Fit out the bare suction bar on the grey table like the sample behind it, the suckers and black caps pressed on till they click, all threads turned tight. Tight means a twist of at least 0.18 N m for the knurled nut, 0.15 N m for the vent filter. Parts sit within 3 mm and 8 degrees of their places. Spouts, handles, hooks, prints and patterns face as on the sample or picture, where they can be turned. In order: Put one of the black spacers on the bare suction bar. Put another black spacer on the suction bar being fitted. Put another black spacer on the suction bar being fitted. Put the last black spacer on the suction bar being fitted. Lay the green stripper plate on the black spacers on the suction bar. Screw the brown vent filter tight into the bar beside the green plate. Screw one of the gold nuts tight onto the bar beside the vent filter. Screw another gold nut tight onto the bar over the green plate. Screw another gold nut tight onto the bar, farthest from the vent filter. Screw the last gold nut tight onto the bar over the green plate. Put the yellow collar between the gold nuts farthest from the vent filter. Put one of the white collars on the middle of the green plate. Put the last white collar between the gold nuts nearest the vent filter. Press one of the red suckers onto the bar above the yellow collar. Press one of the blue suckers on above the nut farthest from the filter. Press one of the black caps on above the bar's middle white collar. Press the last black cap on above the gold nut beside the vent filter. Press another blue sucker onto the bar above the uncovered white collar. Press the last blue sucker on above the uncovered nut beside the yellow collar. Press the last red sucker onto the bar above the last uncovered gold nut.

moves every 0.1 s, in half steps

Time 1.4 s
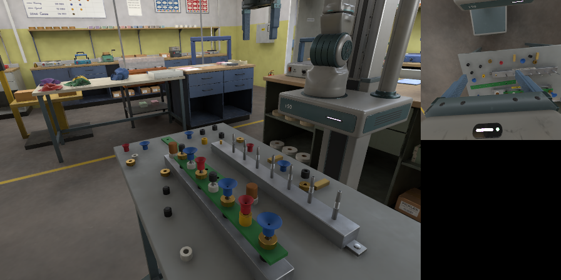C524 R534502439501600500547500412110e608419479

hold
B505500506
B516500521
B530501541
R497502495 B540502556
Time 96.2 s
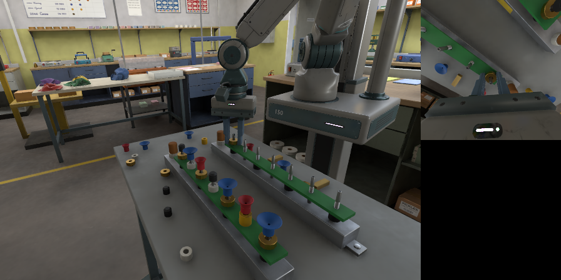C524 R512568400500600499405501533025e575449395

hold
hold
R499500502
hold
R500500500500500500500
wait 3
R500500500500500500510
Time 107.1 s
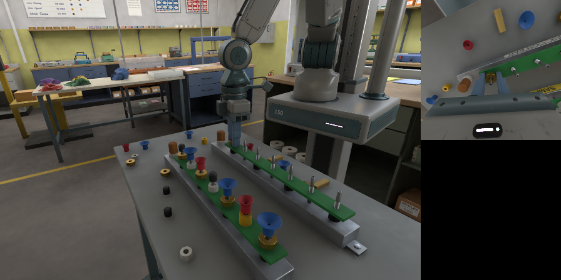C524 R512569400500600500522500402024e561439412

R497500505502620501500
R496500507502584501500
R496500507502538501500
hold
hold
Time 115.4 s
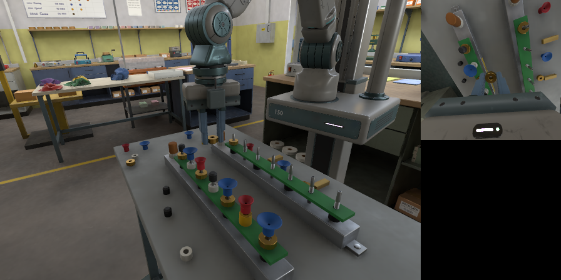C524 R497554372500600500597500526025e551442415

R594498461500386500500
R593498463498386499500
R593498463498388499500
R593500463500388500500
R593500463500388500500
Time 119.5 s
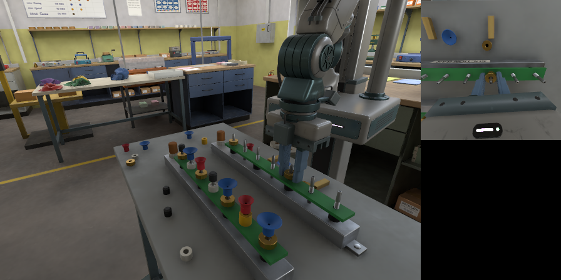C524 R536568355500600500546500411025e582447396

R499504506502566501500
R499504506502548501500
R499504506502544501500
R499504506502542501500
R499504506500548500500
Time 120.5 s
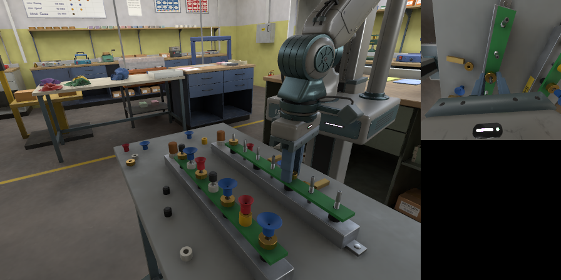C524 R536568355500600500422500437025e595454389

R499504506500622500500
R499504506502580501500
hold
hold
R497504505500502500500
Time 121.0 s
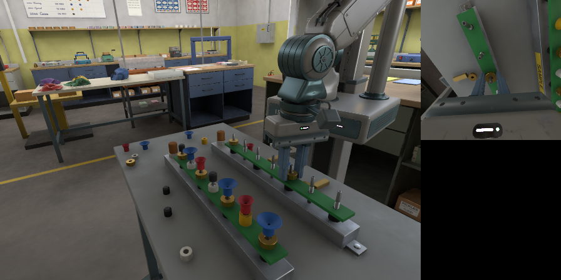C524 R536568355500600500402500478025e600458386

hold
hold
R500500500500500500500
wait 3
R499500502500500500510
R499500502500500500509
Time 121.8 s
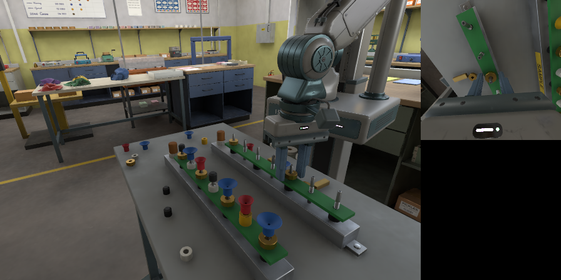C524 R536568355500600500402500479034e600457386

R499500502500496500500
R499502502502460501500
R498504504503414499500
R499502502501386498500
R500500500501378498500e460472520
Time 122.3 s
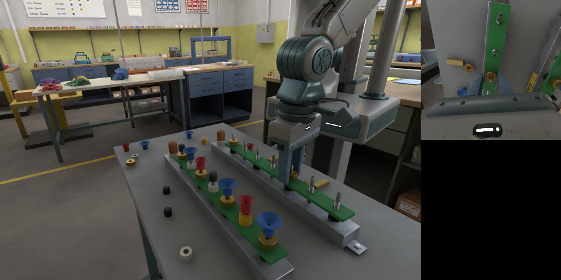C524 R536569355500600500431500428034e595454389

R502498501501376498500
R501500498501376498500
R498498499501376498500e459478522
R500498500501376498500
R503498499501376498500
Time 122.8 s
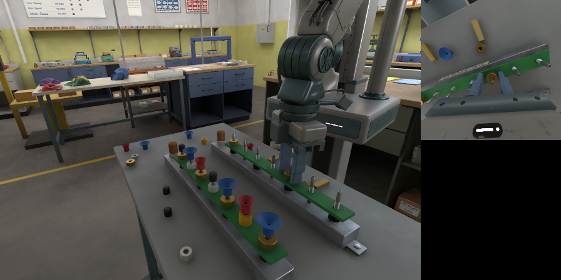C524 R536568355500600501533501405034e585448394

R500500500501376498500
R498500499501376498500e460486520
R500500500498376499500
R501498498498376499500
R500498500501376498500e463492519
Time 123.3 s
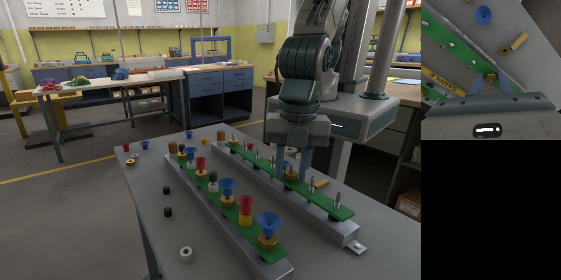C524 R536568355500600500599500485034e574444400

R500498500501376498500
R503500499500376500500
R500500500500376500500
R500500500500376500500
R500500500501376498500e463500519
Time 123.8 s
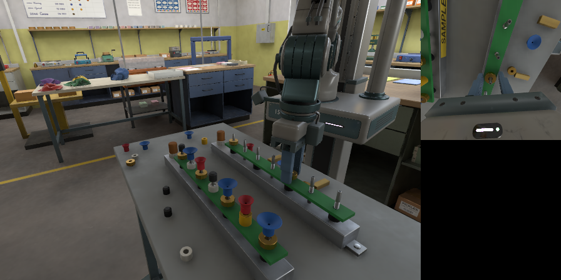C524 R536568355500600501567500574034e564443405

R500498500500376500500
R500498500500376500500
R500500500498380499500
R500500500499418497500
R500500500500468500486
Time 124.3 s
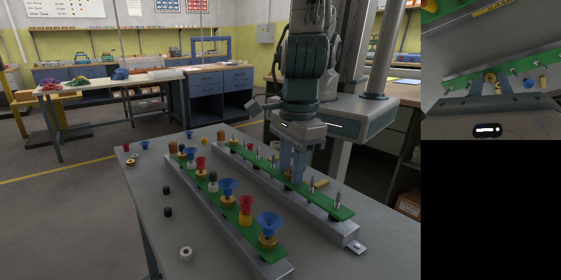C524 R536568355500600500474500597034e554444410

R503500499500534500500
R502500501500588500500
R501502503500618500500e543496477
R501502503500628500500
R501502503500630500500
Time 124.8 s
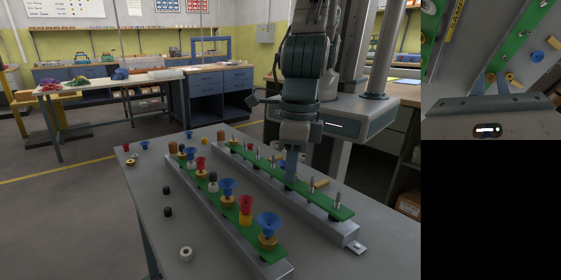C524 R536568355500600500551500586024e561443406

R501502503500630500500
R500502504502628501500
R498502504502628501500
R498502504500628500500e547508475
R498502504500630500500
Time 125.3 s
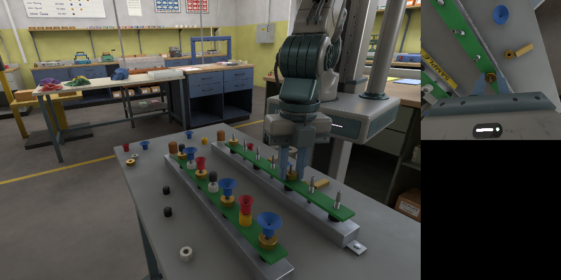C524 R536568355500600500600500493024e572444401

R498502504502630501500
R498502504502628501500
R498502504502628501500
R497502505501630503500
R497502505501630503500
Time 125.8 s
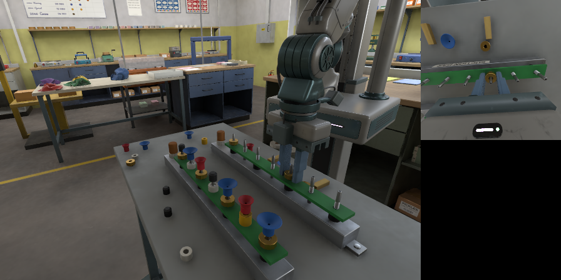C524 R536568355500600500537500407024e582447396

R497502505501628503500
R497502505502628501500e550526474
R497502505501630503500
R497502505501630503500
R496502507501630503500
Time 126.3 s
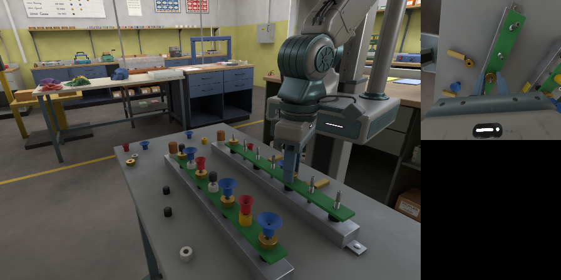C524 R536568354500600500433500426024e593452390

R496502507501628503500
R496502507501626503500e542536475
R496502507501590503500e532528481
R496502507501542503500e516516490
hold
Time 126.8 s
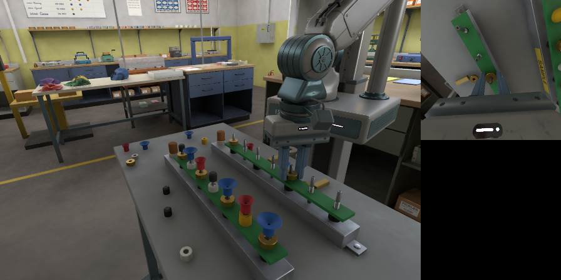C524 R536568354500600500401501489024e601458386

hold
R499500502500500500500
hold
hold
hold
R500500500
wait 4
R500500500500500500510
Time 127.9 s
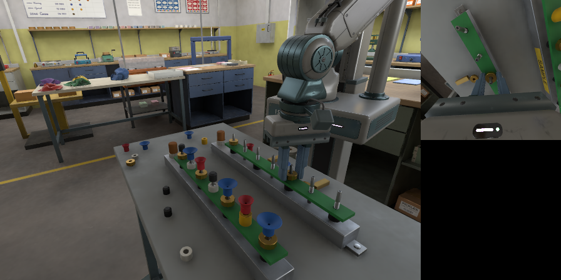C524 R536568354501600500401501489024e601459386

R500500500500500500509
hold
hold
R499500502502478501500
R497500505502432501500
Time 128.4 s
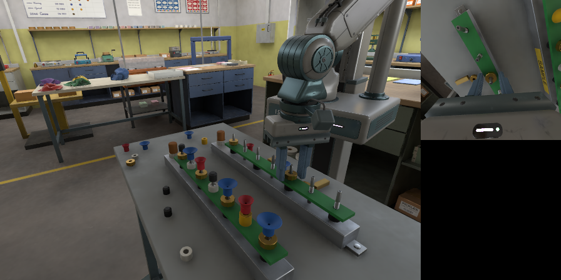C524 R536568354500600500401500484034e601458386

R497502505500394500500
R497500505501376498500
R499500502501374498500e460472520
R501498498501372498500
R501500498501372498500
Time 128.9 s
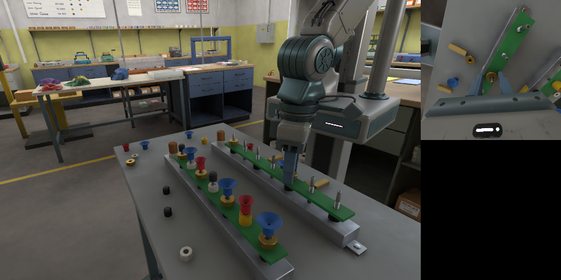C524 R536568355500600501462501407033e591451391

R498498499501374498500
R500500500501374498500e459482522
R500500500501374498500
R502500501501374498500
R500498500499374497500
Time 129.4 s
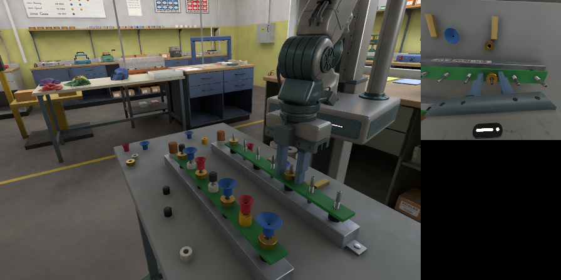C524 R536568355500600501566501425033e580446397

R501498498499374497500e460488520
R501500498500374500500
R501500498500372500500
R500500500500372500500
R497498501501374498500
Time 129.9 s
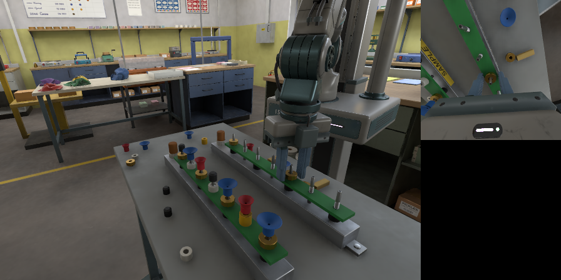C524 R536568355500600500596500527033e569444402

R502500501501374498500
R501500498500374500500e463498519
R500500500498374499500
R502500501500374500500
R500500500500374500500e463502519
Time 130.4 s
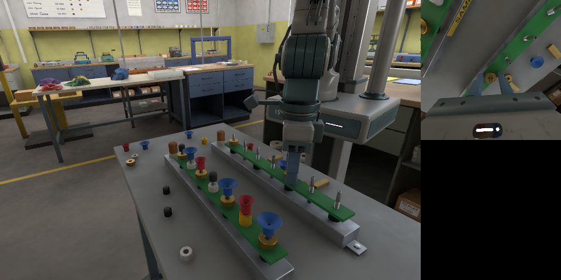C524 R536568355500600501518500598033e559443407

R500500500500396500500
R500500500501444498500
R500500500500506500486
R500500500500570500500
R501500503500610500500
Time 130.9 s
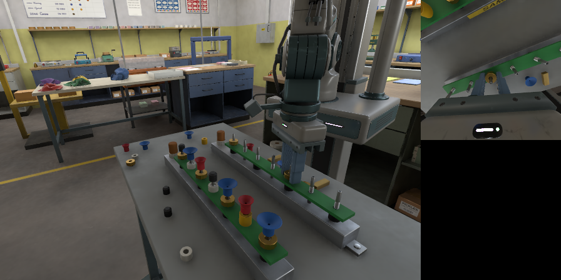C524 R536568355500600501491499600025e557444408

R501500503500626500500
R501500503500628500500
R501500503500628500500e546500476
R501500503500626500500
R501500503502626501500
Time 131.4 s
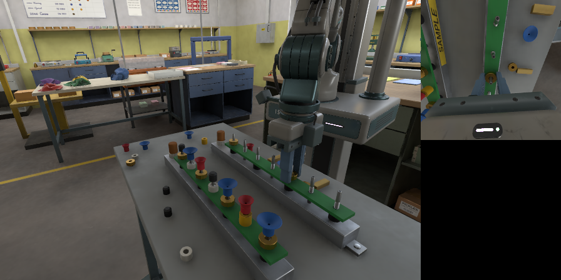C524 R536568355500600500585500553025e567443403

R500500504502628501500
R498500504502628501500
R498500504501628503500
R498500504501628503500
R500500504501628503500e549514476
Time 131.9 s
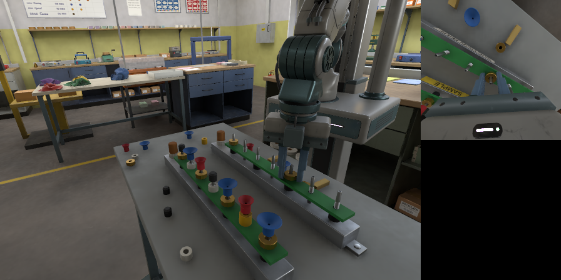C524 R536568355500600500590500457025e577445398

R500500504499628502500
R500502504501626503500
R497502505502626501500e548522473
R497502505502628501500
R497502505502628501500
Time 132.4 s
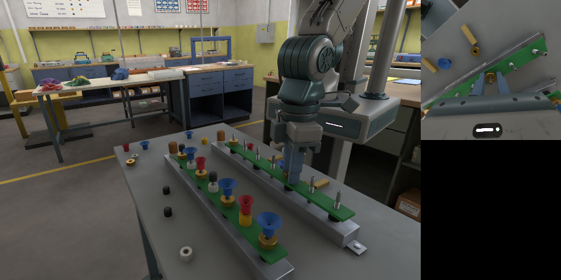C524 R536568355500600500490500401025e588450392

R497502505501628503500
R497502505501628503500
R497502505501628503500e546534476
R497502505499626502500
R497502505501604503500
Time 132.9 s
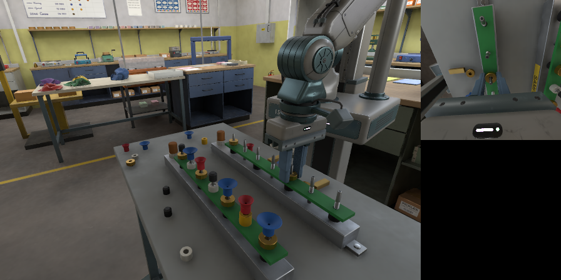C524 R536568354500600500406500465025e598457387

R497502505501558503500
R497500505502520501500
hold
hold
R499500502500500500500
hold
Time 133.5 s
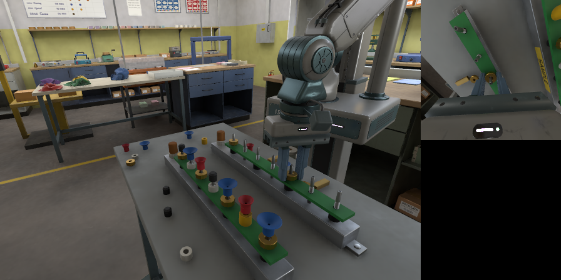C524 R536568354500600500400500491025e601459386

hold
hold
R500500500500500500500
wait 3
R500500500500500500510
R500500500500500500509
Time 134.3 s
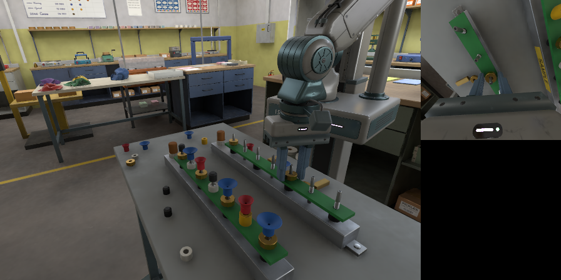C524 R536568354500600500400500491035e601459386

hold
hold
R499500502500490500500
R498500504502448501500
R497500505502404501500
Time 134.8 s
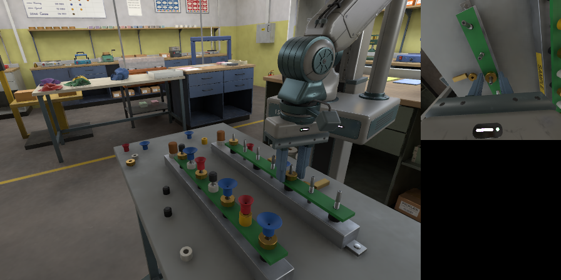C524 R536568355500600501405500469034e600458386

R498500504501380498500
R499500502501376498500e458472521
R498500499501374498500
R500498500501374498500
R500498500501374498500e459478522
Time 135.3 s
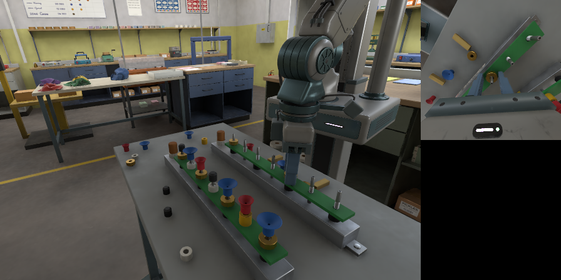C524 R536568355500600501484501401034e589450392

R500500500501376498500
R501500498501374498500
R500500500499374497500
R500498500499374497500e460486520
R500500500500376500500
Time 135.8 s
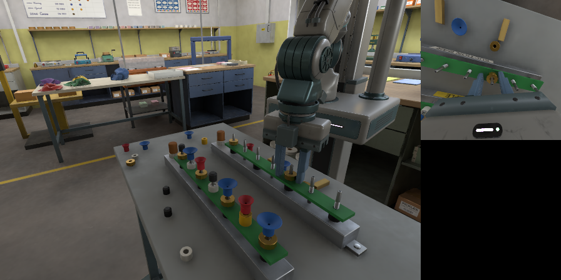C524 R536568355500600500581500441034e578446397

R501500498500376500500
R500500500501376498500
R500498500501374498500
R500498500500382500500
R502500501500424500500
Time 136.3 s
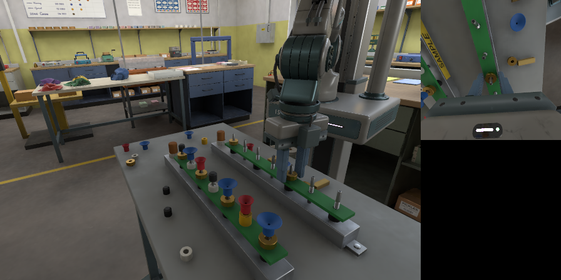C524 R536568355500600501591500541034e568444403

R500500500500478500485
R500502500500540500500
R500500500500584500500e533504483
R500500500500608500500
R499500502499612502500
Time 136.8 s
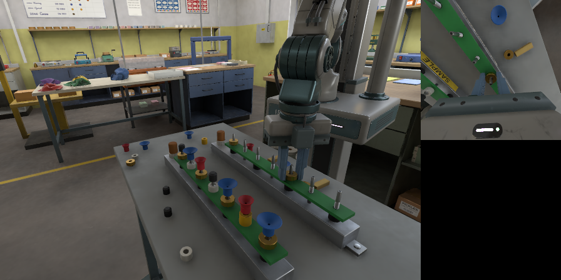C524 R536568355500600501599500490024e572444401

R499500502499612502500
R499502502500610500500
R497502501500610500500
R496502503501610503500
R496502503501612503500
